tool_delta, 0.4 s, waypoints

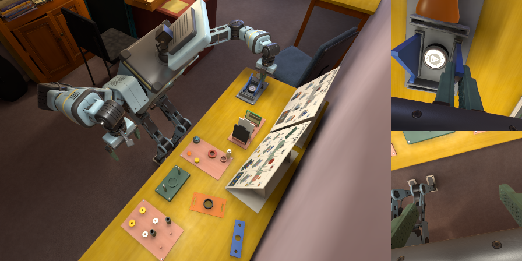R -283 779 452, 0 100 0, -58 0 -81, 110. L 400 996 1057, 0 100 0, 81 0 -58, 8. Base. Camera 1112, -1 83 56, 100 1 0

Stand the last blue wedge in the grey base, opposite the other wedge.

R500500500 L500500505501499499493 B500500500
